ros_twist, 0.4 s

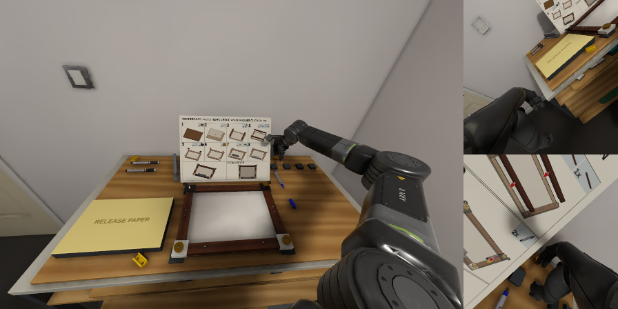R 467 -678 90, -6 -14 -99, 84 -54 2, 40, tips 15 20 124, 23 75 125, 6 74 125, -10 40 66, -21 39 60. L 421 349 136, 0 0 -100, -79 61 0, 51, tips 15 -13 124, 24 -80 126, 6 -80 126, -10 -40 66, -21 -39 60. Base. Head -38 30. Camera 114 -57 535, 63 -53 -57, -61 -79 6

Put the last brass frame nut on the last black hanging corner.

right_twist: {linear: {x: 0.052, y: -0.072, z: -0.001}, angular: {x: -0.06, y: 0.02, z: 0.72}}
right_gripper: {position: 0.039}
right_thumb: {thumb_x: 0.000, thumb_y: 0.000, thumb_z: 0.000}
right_index: {index_x: 0.000, index_y: 0.000, index_z: 0.000}
right_middle: {middle_x: 0.000, middle_y: 0.000, middle_z: 0.000}
right_ring: {ring_x: 0.000, ring_y: 0.000, ring_z: 0.000}
right_little: {little_x: 0.000, little_y: 0.000, little_z: 0.000}
left_twist: {linear: {x: 0.000, y: 0.000, z: 0.000}, angular: {x: 0.00, y: 0.00, z: 0.00}}
left_gripper: {position: 0.051}
left_thumb: {thumb_x: 0.000, thumb_y: 0.000, thumb_z: 0.000}
left_index: {index_x: 0.000, index_y: 0.000, index_z: 0.000}
left_middle: {middle_x: 0.000, middle_y: 0.000, middle_z: 0.000}
left_ring: {ring_x: 0.000, ring_y: 0.000, ring_z: 0.000}
left_little: {little_x: 0.000, little_y: 0.000, little_z: 0.000}
cmd_vel: {linear: {x: 0.000, y: 0.000}, angular: {z: 0.000}}
head: {pan: 0.00, tilt: 0.00}
